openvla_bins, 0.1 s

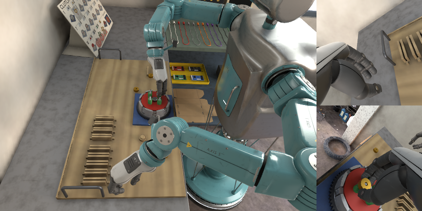R 6 -63 884, -6 68 73, 16 73 -66, 17, tips 14 31 124, 24 64 125, 6 63 125. L -85 215 593, -8 69 72, 89 -28 37, 21, tips 15 -29 125, 23 -64 126, 7 -65 126. Base. Camera 1552, 8 -69 -72

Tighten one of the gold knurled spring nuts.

128 128 128 127 149 151 6 128 128 128 128 128 128 128 127 128 128 128 128 128 128 128 56 128 128 128 128 128 128 128 128 128 128 128 128
